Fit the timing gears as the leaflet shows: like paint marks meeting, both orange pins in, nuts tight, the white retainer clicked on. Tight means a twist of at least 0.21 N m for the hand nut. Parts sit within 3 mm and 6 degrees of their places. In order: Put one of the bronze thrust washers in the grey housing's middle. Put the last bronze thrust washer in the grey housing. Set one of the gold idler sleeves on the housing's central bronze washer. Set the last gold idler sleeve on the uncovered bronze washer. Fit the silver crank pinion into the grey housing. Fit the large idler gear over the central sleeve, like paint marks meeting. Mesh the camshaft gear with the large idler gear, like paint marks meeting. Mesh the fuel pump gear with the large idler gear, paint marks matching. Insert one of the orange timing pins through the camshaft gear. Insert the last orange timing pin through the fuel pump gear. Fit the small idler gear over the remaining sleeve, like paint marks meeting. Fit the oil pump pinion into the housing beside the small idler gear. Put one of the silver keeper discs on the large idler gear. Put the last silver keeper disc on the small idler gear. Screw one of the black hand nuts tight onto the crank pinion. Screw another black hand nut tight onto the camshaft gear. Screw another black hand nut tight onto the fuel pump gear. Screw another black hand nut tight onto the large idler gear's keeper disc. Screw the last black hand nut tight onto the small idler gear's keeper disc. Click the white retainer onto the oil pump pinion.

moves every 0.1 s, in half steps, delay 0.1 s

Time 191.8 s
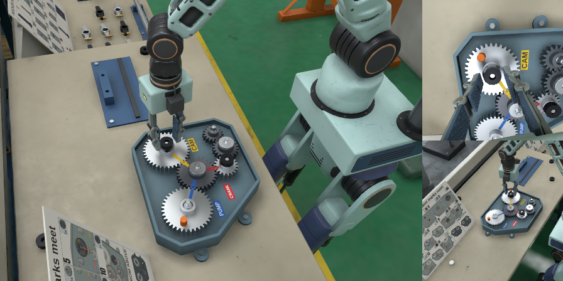C549 R488679406499600501580500560040e547544409

R500500500500402497500
R500502500500440500500
R500504500
R502502499500498500500
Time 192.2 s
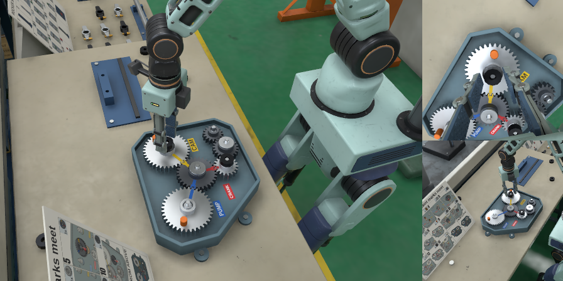C549 R488680406499600501535499594040e546544413

hold
hold
R500500500500500500478
hold
hold
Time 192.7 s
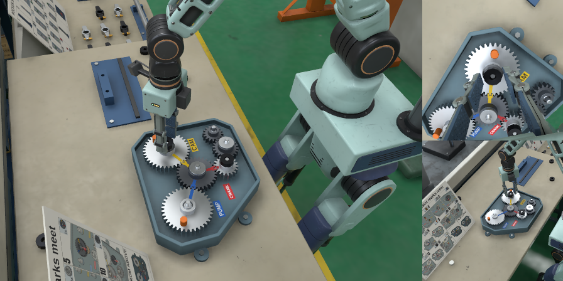C549 R488680406499600502535499594037e546544413

hold
hold
hold
hold
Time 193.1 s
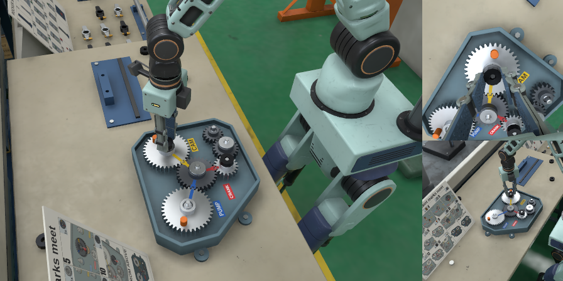C549 R488680406499600502535499594031e546544413

hold
R500500500498546501500
R500500500498592501500
R500500500500608503500
R500500500500608503500e508504467
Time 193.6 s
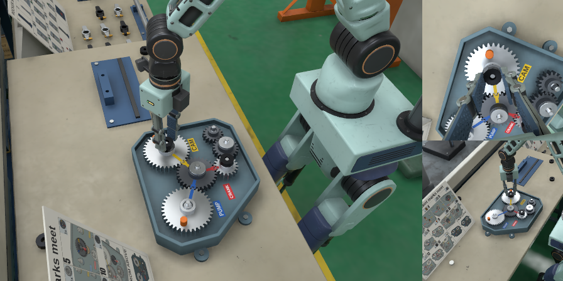C549 R488680406500600501564499576031e546544411

R500500500500610503500
R500500500500610503500
R500500500500608503500
R500500500501608504500
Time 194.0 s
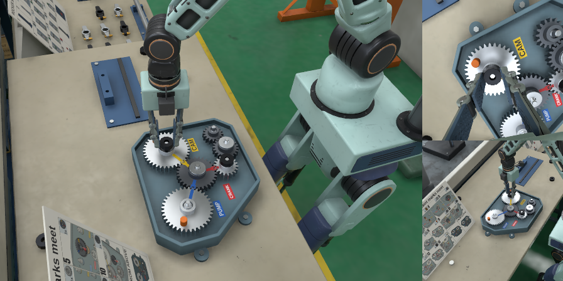C549 R488680406500600501600500504031e547546404

R500500500501610504500e510508463
R500500500502608503500
R500500500502608503500
R500500500502608503500
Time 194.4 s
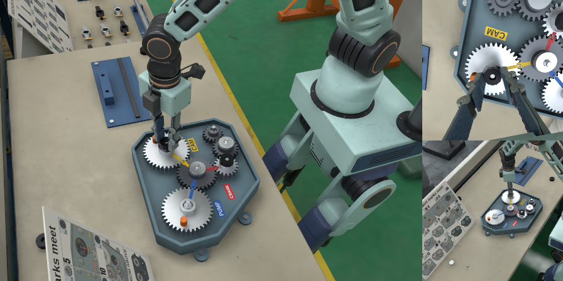C549 R488680406500600501570500429031e548547397

R500500500502608503500
R500500500502608503500e508518454
R500500500502610503500
R498500501501610502500
